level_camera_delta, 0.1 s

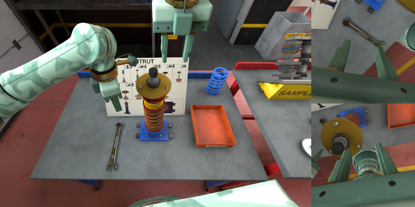R 50 212 313, 1 100 0, 100 -1 4, 44. L -134 373 287, 0 100 0, 37 0 -93, 45. Base. Head -10 53. Camera 643, 0 80 60, 100 0 0

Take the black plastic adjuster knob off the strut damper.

R456510499501503501500 L490529503501528500500 B500500500 E501500
